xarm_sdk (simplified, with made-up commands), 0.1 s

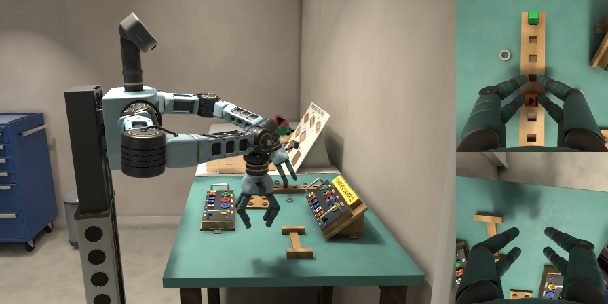R 364 -390 111, 0 0 -100, -99 11 0, 38, tips 18 -27 131, 19 27 131, -19 26 131, -19 -26 131. L 618 64 56, 41 -9 -91, -20 -98 0, 15, tips 19 15 131, 19 -15 131, -19 -18 132, -19 18 132. Base. Camera 115 -1324 561, 18 95 -26, 98 -19 -3
right.set_servo_cartesian([364.1, -390.2, 111.4, -180.0, 0.0, -96.3])
right.set_gripper_position(287)
right.move_thumb(18.3, -26.9, 130.7)
right.move_index(18.6, 27.1, 131.1)
right.move_middle(-18.6, 26.3, 130.8)
right.move_ring(-18.6, -26.5, 130.7)
left.set_servo_cartesian([618.1, 63.6, 56.5, 179.8, -24.9, -11.7])
left.set_gripper_position(111)
left.move_thumb(18.6, 15.3, 131.1)
left.move_index(18.6, -15.5, 131.2)
left.move_middle(-18.6, -17.8, 131.9)
left.move_ring(-18.6, 17.5, 132.1)
base.move(0.0, 0.0, 0.0)

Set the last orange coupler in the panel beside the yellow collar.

right.set_servo_cartesian([363.9, -390.0, 111.5, -180.0, 0.0, -96.3])
right.set_gripper_position(288)
right.move_index(18.6, 27.6, 131.1)
right.move_middle(-18.6, 26.6, 130.8)
right.move_ring(-18.6, -26.3, 130.8)
left.set_servo_cartesian([609.4, 57.9, 83.8, 179.8, -24.8, -14.2])
left.set_gripper_position(114)
left.move_thumb(18.6, 14.8, 130.9)
left.move_index(18.6, -16.1, 130.9)
left.move_middle(-18.6, -12.8, 130.8)
left.move_ring(-18.6, 12.7, 130.6)
